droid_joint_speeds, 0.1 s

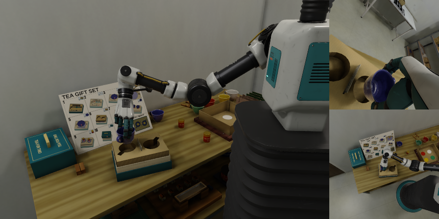R joints 48 -1 62 40 -107 -98, 581 -117 177, 20 6 -98, -30 95 0, 68, tips 15 6 124, 24 88 125, 6 90 125, -10 42 56, -22 42 51. Torso joints 437. Base. Camera 325 694 673, 10 -90 -43, -99 -10 -3

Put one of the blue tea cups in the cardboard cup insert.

[0.00, -0.02, -0.03, -0.06, 0.00, -0.06, 0.44, 0.000, 0.000, 0.000, 0.000, 0.000, 0.000, 0.000, 0.000, 0.000, 0.000, 0.000, 0.000, 0.000, 0.000, 0.000, 0.000, 0.000, 0.000, 0.00]
